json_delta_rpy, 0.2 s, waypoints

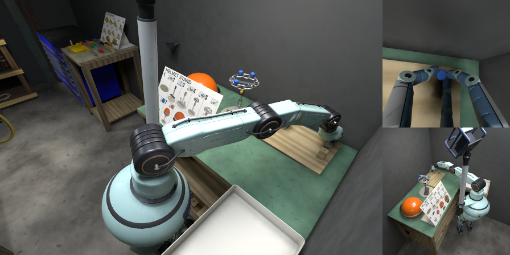R 775 372 30, 56 28 -78, 45 -89 0, 14, tips 0 -27 147, 7 6 147, -7 6 147. Base. Camera 144 -386 738, -7 75 -66, 100 9 -1

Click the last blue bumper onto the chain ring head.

{"arm": {"position": {"x": 0.1, "y": -0.1, "z": -0.4}, "grip": 0.00, "thumb": {"thumb_x": 0.0, "thumb_y": 10.0, "thumb_z": -3.0}, "index": {"index_x": -2.0, "index_y": -6.0, "index_z": -2.0}, "middle": {"middle_x": 2.0, "middle_y": -7.0, "middle_z": -2.0}}, "base": {"forward": 0.0, "left": -0.1, "turn_left": 0.0}}
